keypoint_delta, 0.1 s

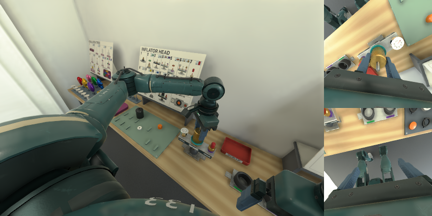R 209 284 22, 0 100 0, 79 0 -61, 110. L 160 363 307, 0 100 0, -11 1 99, 42. Base. Camera 499, 0 60 80, 100 0 0

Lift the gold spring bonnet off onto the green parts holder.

R500500500 L500500502480500480520500520 B500500500
